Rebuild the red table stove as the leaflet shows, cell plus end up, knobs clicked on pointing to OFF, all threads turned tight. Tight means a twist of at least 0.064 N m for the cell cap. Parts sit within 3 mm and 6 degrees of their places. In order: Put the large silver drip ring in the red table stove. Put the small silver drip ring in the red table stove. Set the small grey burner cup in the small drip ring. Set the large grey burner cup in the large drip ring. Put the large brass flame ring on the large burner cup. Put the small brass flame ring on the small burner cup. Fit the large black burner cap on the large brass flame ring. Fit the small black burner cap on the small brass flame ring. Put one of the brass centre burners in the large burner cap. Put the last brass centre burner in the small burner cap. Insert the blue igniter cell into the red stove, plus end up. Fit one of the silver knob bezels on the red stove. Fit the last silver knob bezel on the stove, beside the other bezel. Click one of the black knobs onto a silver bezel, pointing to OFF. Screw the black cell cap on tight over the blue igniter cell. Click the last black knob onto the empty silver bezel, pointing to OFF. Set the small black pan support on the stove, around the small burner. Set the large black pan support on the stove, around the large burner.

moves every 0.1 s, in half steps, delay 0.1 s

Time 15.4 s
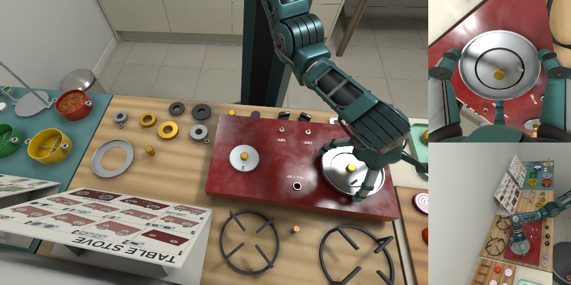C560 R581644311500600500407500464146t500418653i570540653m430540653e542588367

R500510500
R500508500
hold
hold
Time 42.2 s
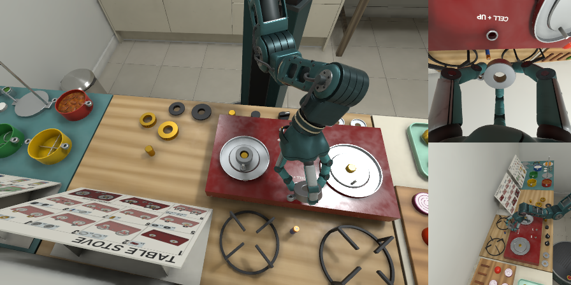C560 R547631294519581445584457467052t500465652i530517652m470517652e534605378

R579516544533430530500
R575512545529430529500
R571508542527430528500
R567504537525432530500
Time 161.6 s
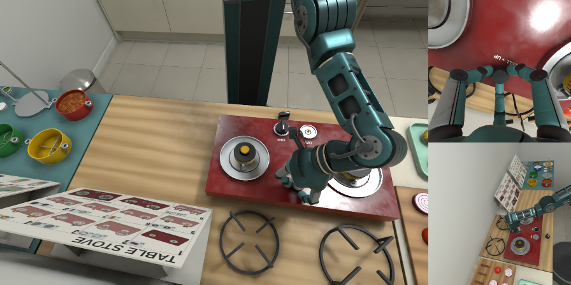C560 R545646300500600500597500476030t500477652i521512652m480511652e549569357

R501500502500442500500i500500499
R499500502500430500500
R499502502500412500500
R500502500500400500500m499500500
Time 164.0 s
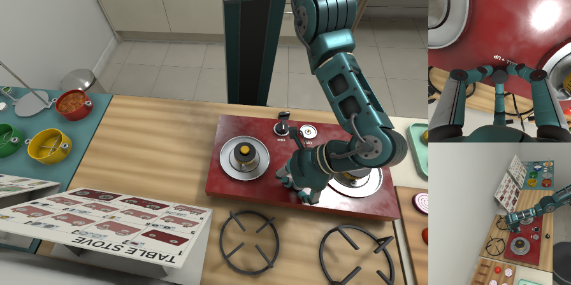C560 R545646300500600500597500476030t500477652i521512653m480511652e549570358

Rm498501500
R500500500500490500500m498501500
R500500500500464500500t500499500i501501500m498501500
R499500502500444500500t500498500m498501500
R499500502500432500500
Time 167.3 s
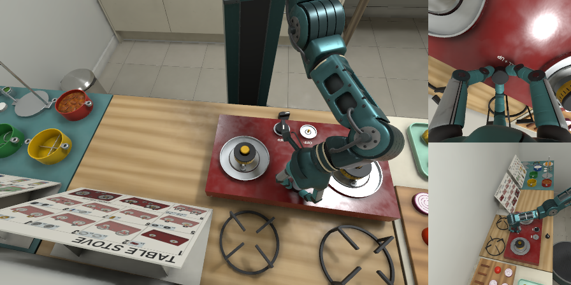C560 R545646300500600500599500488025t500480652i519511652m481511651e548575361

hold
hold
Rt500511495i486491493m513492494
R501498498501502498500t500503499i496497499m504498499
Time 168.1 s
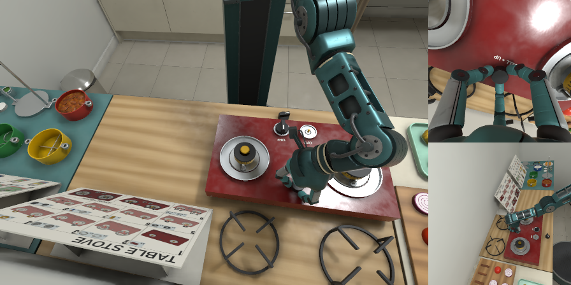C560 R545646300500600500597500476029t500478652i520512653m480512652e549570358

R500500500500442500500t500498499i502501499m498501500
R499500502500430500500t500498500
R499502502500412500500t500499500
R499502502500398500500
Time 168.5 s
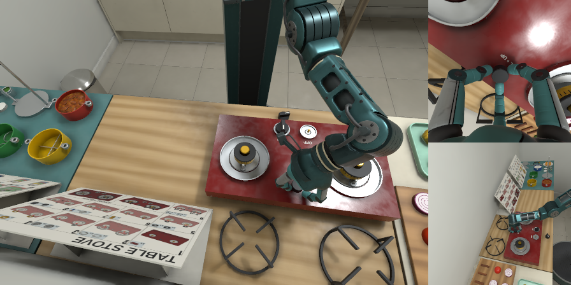C560 R545645300500600500598500518033t500475651i522513652m479512651e547583367

R499502502500394500500t500499501m499501501
R498500501498396499500t500498501i501500501
R498500501498396499500m498501501
R498500499500420500500t500504500i497498500m504498500
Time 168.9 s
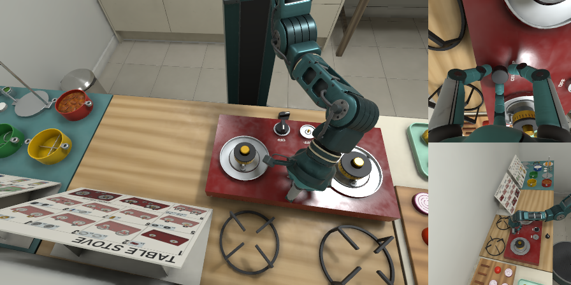C560 R545646300500600500558500582035t500474652i523513652m478513652e543596378

R498500499500462500500i496497500
Rt500505500i495497500
Rt500504500i496498500m499500500
Rt500504500i500500499m499500500
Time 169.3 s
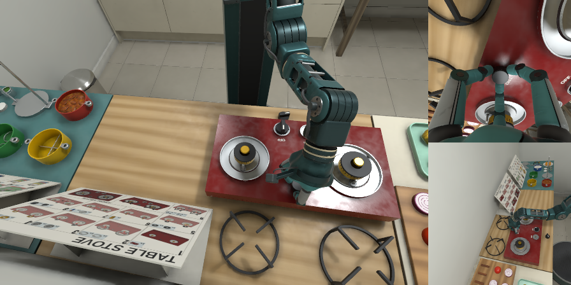C560 R545645300500600500525500597029t500478652i520512653m480512653e540598381

Rt500505498i492496497m508495497
Rt500509495i486492493m514492493
Rm514492494
Rt500510495i485492493m514492493
hold
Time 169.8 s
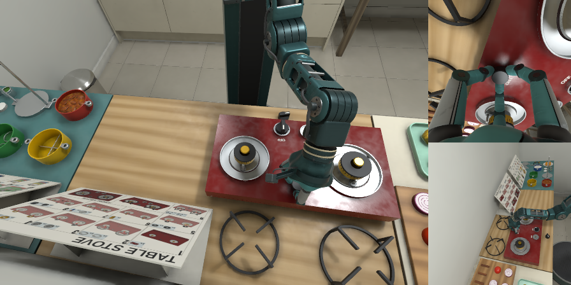C560 R545646300500600500525500597026t500480652i519511652m481511652e540598381

R499500502
Rt500511495m515492493
Ri485491492
hold
R499500502500504500500t500512495i484490492m516491492
R500500500500528500500
R502500501500552500500t500513494i483489491m517490491
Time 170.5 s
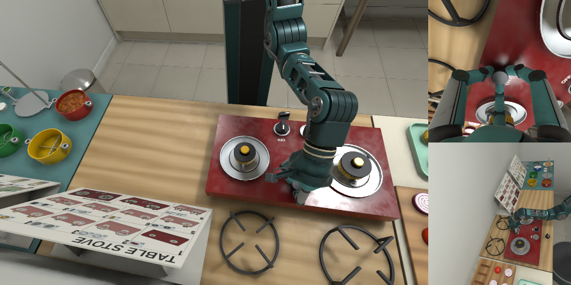C560 R545646300500600500529500596025t500480652i518511652m481511652e540598382

R502500501500564500500t500515493i481488489m519489489
R502500501500568500500i481488489
R502500501500570500500i481488489m519489490
R502500501500570500500i481488489
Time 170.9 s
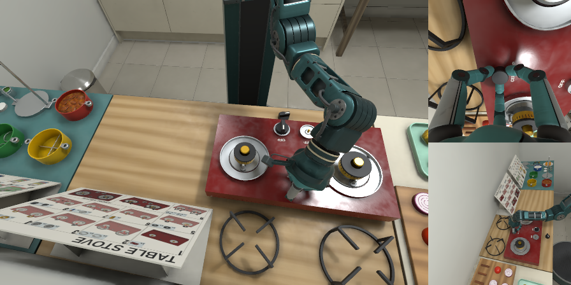C560 R545646300500600500570500572025t500480652i518511652m481511652e543595378

R502500501500570500500
R500500500500494500500
hold
hold
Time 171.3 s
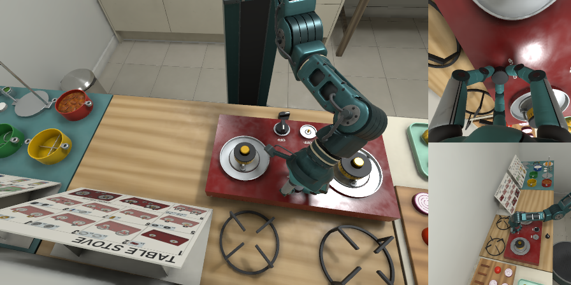C560 R545646300500600500581500559026t500480652i518511652m481511652e545592375

hold
hold
R502500499500512500500
R504500499500524500500
R504500499500518500500i481488489m520488489
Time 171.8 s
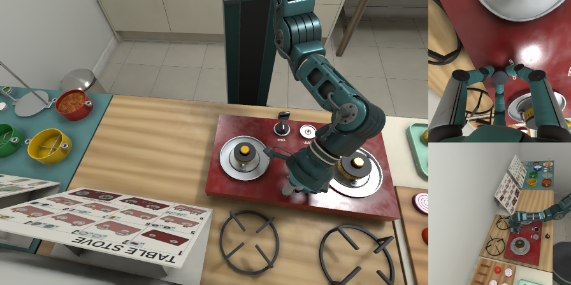C560 R545646300500600500584500554025t500480652i518511652m481511652e545591373

Ri481488489
Ri481488489
Ri481488489m519489489
Rt500511495i486490493m515491493
R502498499t500504499i495497498m505497498
Rt500499500i501500500m499500500
R502498499t500499500m499501500
R502496501t500499500i501501500m498501500
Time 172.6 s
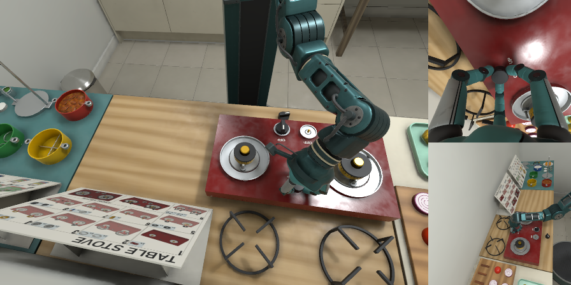C560 R545646300500600500587500550028t500478652i520511652m481511652e546590373

Rt500498500i501501500m498501500
Rt500497499i503502499m497502500
R500500500t500497499
Ri502501500m498501500
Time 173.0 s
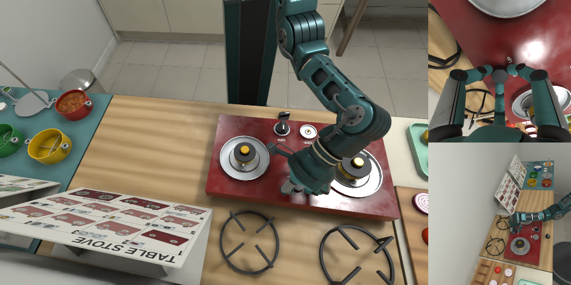C560 R545645300500600500587500550033t500475652i522512652m478512652e546590373

R500498500
R503480505501506498500t500499501i501501501m499501500
R508460515500514492500t500501501i499499500m502499500
R520454532500534479500t500503501i496498500m504498500
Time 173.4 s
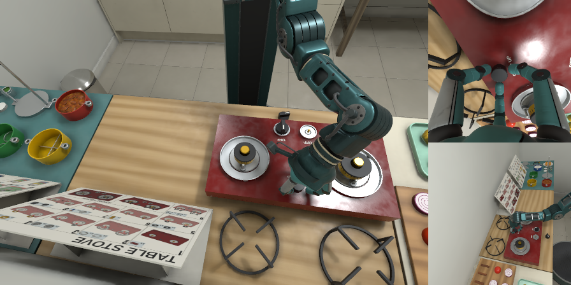C560 R545643300501600500588499548037t500473652i524514652m477514652e546590373

R530458550498554468500t500505500
R536464543492564461500t500505500i496498500m504498500
R537468523484566458500t500504500i496498500m504498500
R533468494476564458500t500504499i495497498m505497498
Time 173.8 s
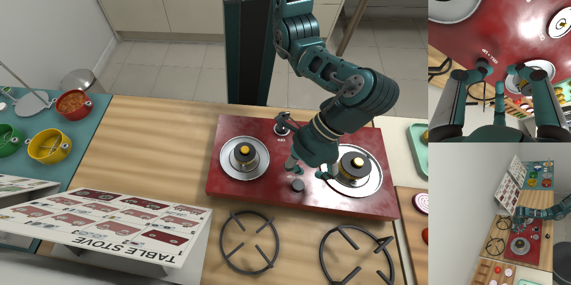C560 R553633309524596489597477511028t500478652i520511652m481511652e543596379

R528464473468562458500t500501500i499499500m502499500
R520460466466562458500t500504498i496498498m504498498
R512458470470564459500t500508497i491495496m509495496
R506458477475566456500t500499501i500500501m499501501
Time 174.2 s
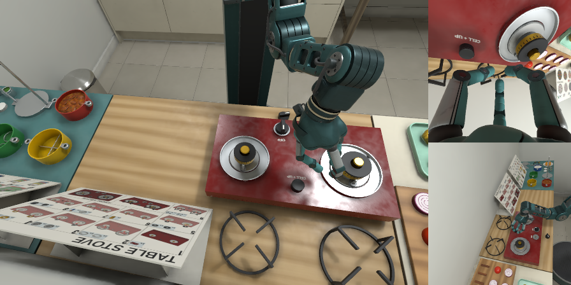C560 R559626303538582458585451480021t500481652i517510652m484509652e541599383

R500462485480564453500
R491466493484566452500t500495502
R485472500490566452500
R481478509497566451500
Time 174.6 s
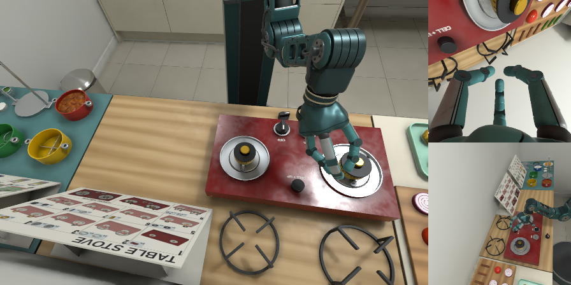C560 R558616299531559425540421454022t500480653i516509652m483510652e539604390

R479484517501566451500
R476494527506564450500
R476504535512564449500
R477514546518564451500
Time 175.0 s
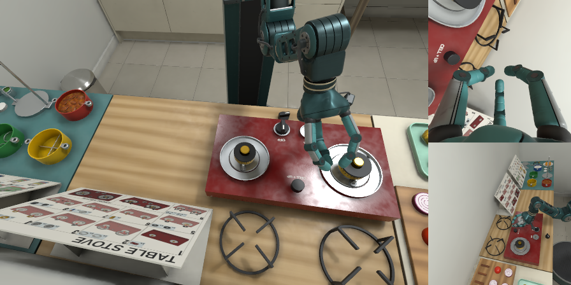C560 R554613302514552416492416447022t500480652i517510652m483510653e537606395

R479524552523562452500
R483532564529562454500
R488540575533560455500
R493546585539558457500
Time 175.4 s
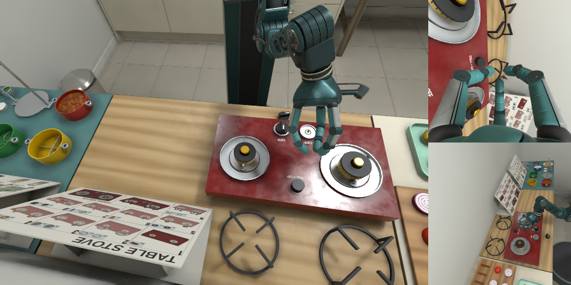C560 R549618314496564423439437451022t500480652i517510652m483510653e535609402

R497550593544556460500
R501552602547554463500
R505556609550552468500
R507556610552546475500
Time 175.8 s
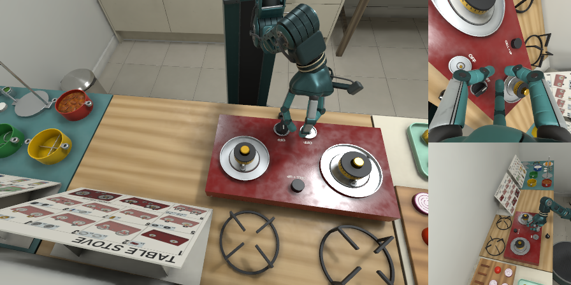C560 R548629335491586450408473470022t500480652i517510652m483510653e534612412

R507556610551540479500
R507558602547534482500
R508560585541528486500
R506556554527516493500
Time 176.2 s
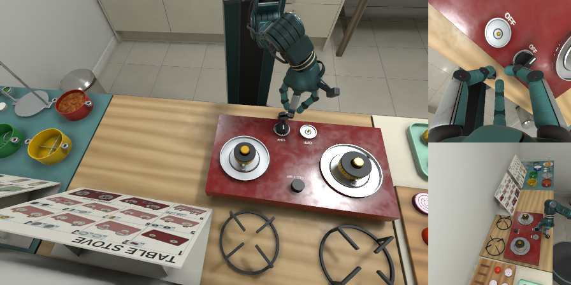C560 R550642359497599487400497495022t500480652i517510652m483510653e533614425

R504548524511508497500
R500528506
R500510500
hold
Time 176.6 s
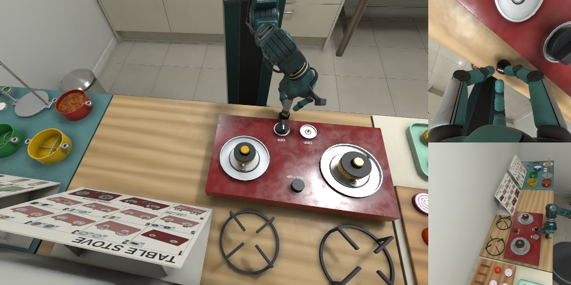C560 R551652367500600500400500503022t500480652i517510652m483510653e533614431

hold
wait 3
R501498498
hold
hold
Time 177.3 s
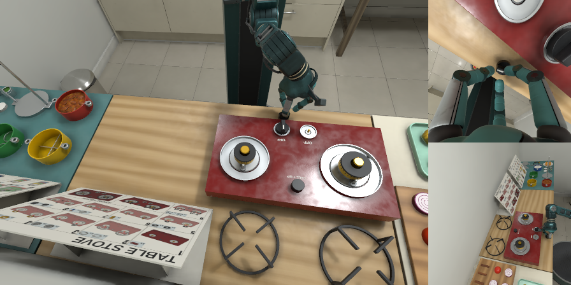C560 R551652367500600499400500503022t500480652i517510652m483510653e533614431

hold
R499512502
R499526502502502501500t500503500i498499500m503498500
R500528500t500505500i496498500m505497500
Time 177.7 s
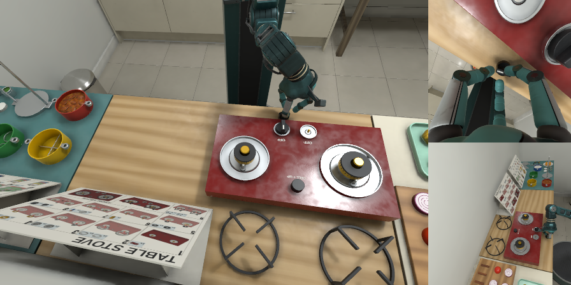C560 R551654367500600500400500503022t500480652i517510652m483510653e533614431

R500524500t500505500
R500514500t500505500i496497500m505497500
Rt500505500i499500500m505497500
Rt500502499i497498498m504498498
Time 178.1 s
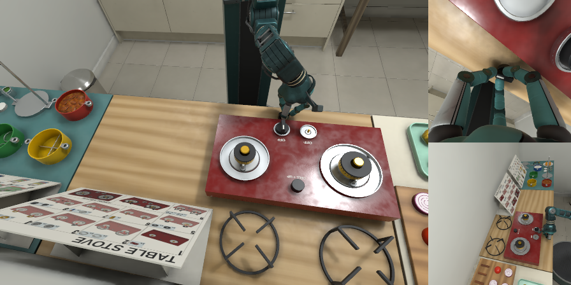C560 R551658367500600500400500504013t500486653i514508653m487507653e533614432

Rt500506497i490494495m510494494
Rt500510494i485491491m515492490
Rt500508496i488493494m512493493
hold
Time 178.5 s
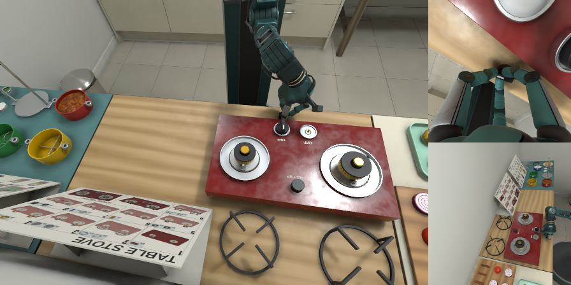C560 R551658367500600500400500504010t500487652i512507652m489507652e533615432

Rt500507496i489494494
Ri488493493m512493493
Rt500508496
R500496500m513493492
R499476502500498500500i487493493m513493492
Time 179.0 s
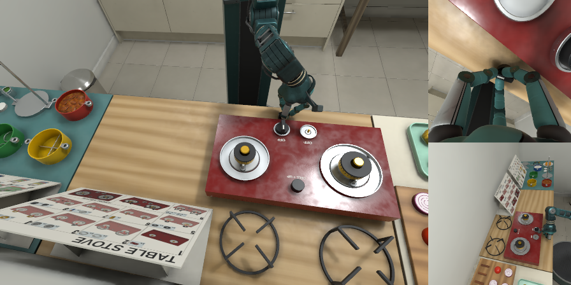C560 R551658367500600500400500504010t500487652i512507652m489507652e533614432

R501450498498496501500m514493492
R506426479487488503500t500509496
R510412455474478505500t500510495i486492492m515492491
R514416427459466507500i485491491m516491490
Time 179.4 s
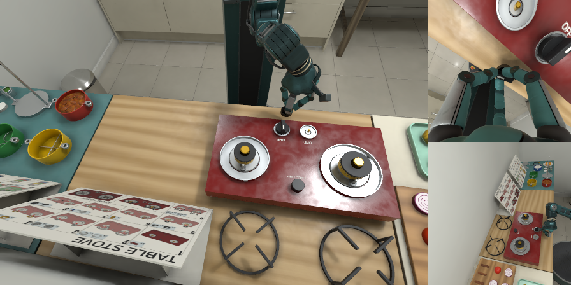C560 R552645364499600493400499497010t500488652i512507652m489507652e533614429

R519428410447456510500
R519436408442450515500
R519440414441446519500
R523444423444444522500
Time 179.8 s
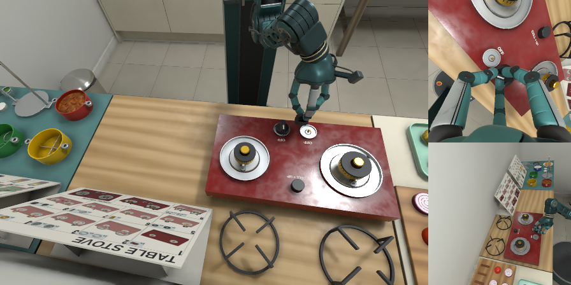C560 R556628342500586450409478464009t500488652i512507652m489507652e534613417

R525448432448442525500
R529452441449442527500
R532456451450440530500
R538460461454440533500
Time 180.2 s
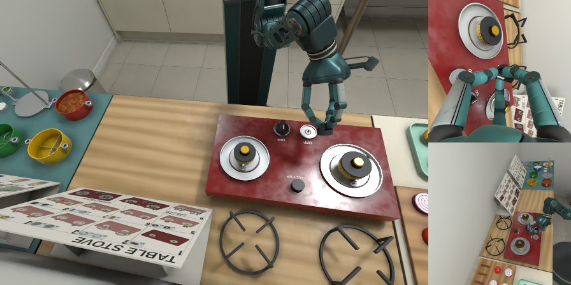C560 R562618329510566425433449446009t500488652i512507652m489507652e535613413

R540466469457438536500
R541474480459438536500
R541480488463438537500
R540488497466436540500
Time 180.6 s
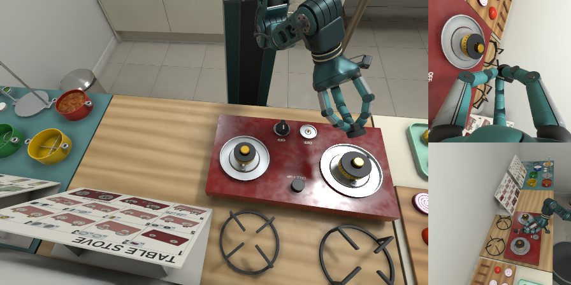C560 R571611323533546417477419446009t500488652i512507652m489507652e537612411

R540494505467434543500
R538502513472434542500
R535510518474436543500
R529516524478436544500
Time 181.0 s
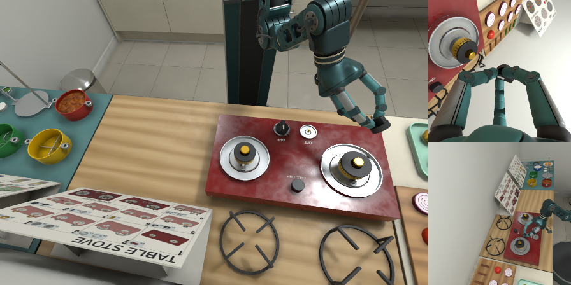C560 R580610325557542430527409467009t500488652i512507652m489507652e538611409

R521520529479434546500
R512526532483432547500
R507532535485432546500
R498536537489432547500
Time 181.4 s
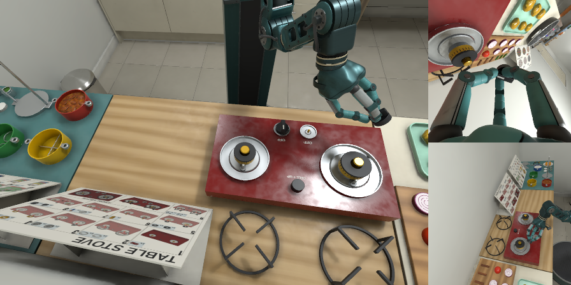C560 R584615332570556455564423503009t500488652i512507652m489507652e540611407

R487536538491434549500
R477536537494434550500
R470534535495434548500i484492491m517492490
R462532525495434548500
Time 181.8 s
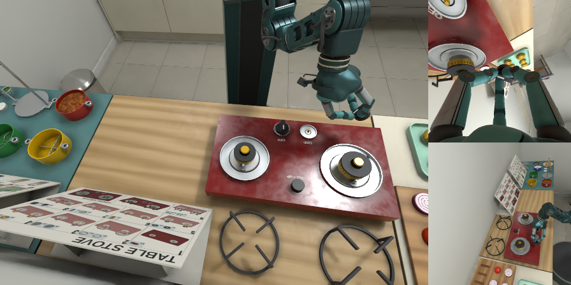C560 R580624340560578485575451543009t500488652i512507652m489507652e541610406

R456528517494434550500i484492491m517492490
R449522503492434552500i484492491m517492490
R446518492488436553500i484492491m517492490
R446512479486440552500i484492491m517492490
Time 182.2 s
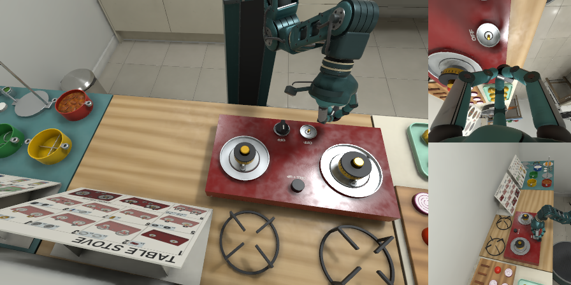C560 R569630343529596503558480579009t500488652i512507652m489507652e543610405

R447512473487446548500i484492491m517492490
R464526480492466531500i484492491m517492490
R486540492496486514500i484492491m517492490
R496528499i484492491m517492490
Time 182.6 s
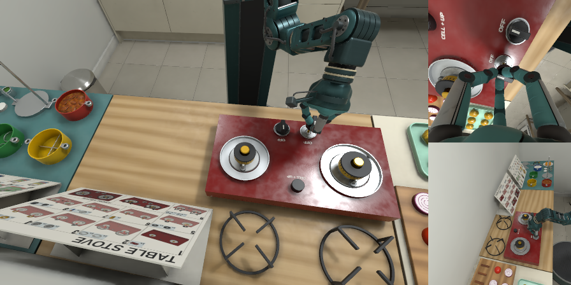C560 R560635339500600501532499595009t500488652i512507652m489507652e543610407

R500510500i484492491m517492490
Ri484492491m517492490
Ri484492491m517492490
R500500500500498500500i484492491m517492490
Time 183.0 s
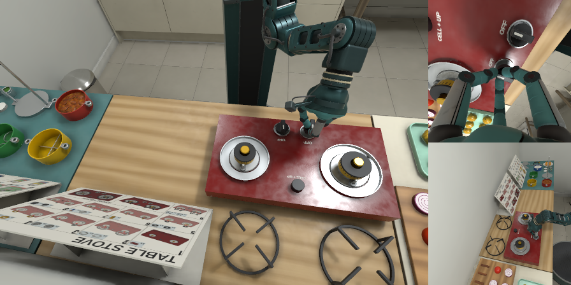C560 R559637338500600500532500595009t500488652i512507652m489507652e542611409

R500500500500494500500i484492491m517492490
R500504500502490501500i484492491m517492490
R500508500502492501500i484492491m517492490
R500510500i484492491m517492490
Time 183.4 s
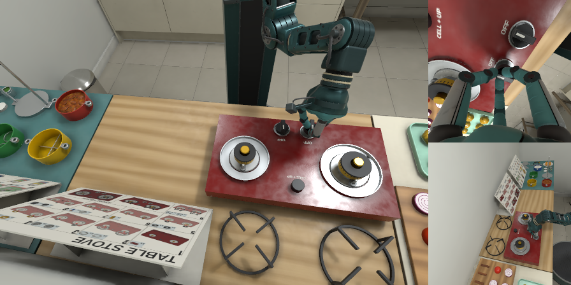C560 R559638338499600501526499596009t500488652i512507652m489507652e542611409

R500510500i484492491m517492490
R500510500i484492491m517492490
R500512500i484493491m517492490
R500512500i484493491m517492490
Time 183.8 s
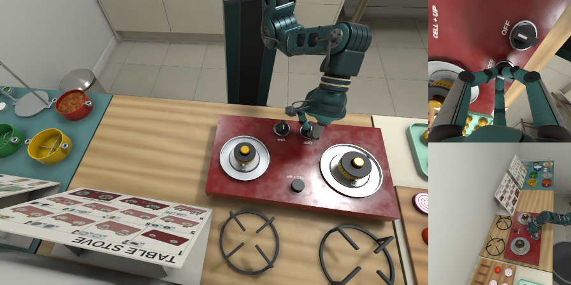C560 R559641339499600501526499596009t500488652i512507652m489507652e542611410

R500508500i484493491m517492490
Ri484493491m517492490
Ri484493491m517492490
Ri484493491m517492490
Ri484493491m517492490
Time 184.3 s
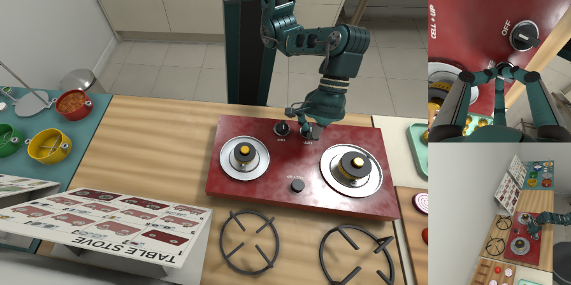C560 R559641338500600501526499596009t500488651i512507652m489506652e541611410

R500506500i484493491m517493490
R500510500i484493491m517493490
R500514500i484493491m517493490
R500518500i484493491m517493490
R500522500i484493491m517493490
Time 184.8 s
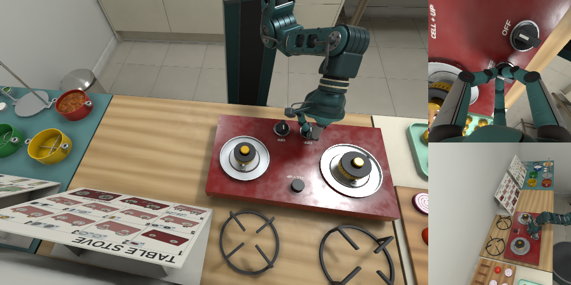C560 R559641338500600500526500596009t500488651i512507651m489506652e541611410

R500526500i484493492m517493491
R501502496
R501502498
hold
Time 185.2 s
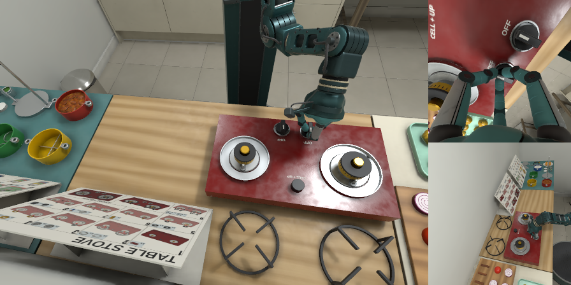C560 R559641338500600501526499596009t500488651i512507651m489507652e541611410

hold
hold
hold
R500502500
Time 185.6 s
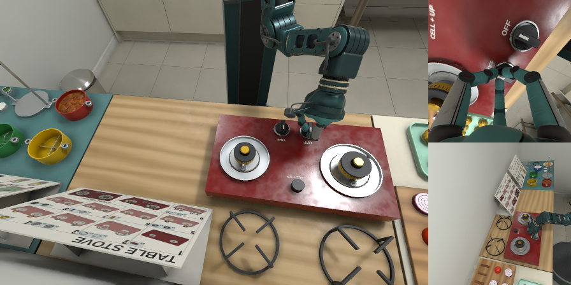C560 R559642338500600501526499596009t500488651i512507652m489507652e541611410

R500498500
hold
R500496500
hold
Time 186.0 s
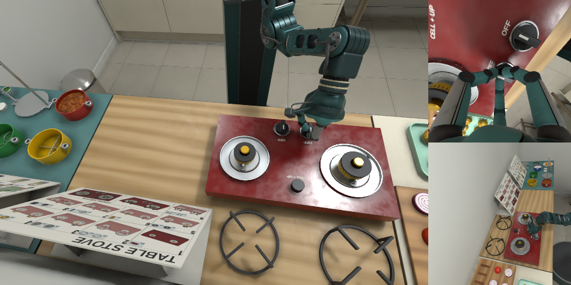C560 R559641338499600501526499596009t500488651i512507652m488507652e541611410

hold
Rt500508496i488493493m513493493
R500496500t500503499i496498498m504498498
R500494500t500499500i501500500m499500500
Rt500499500m499501500
R500494500t500498500i501501500m499501500
Rt500498499i502501499m498501499
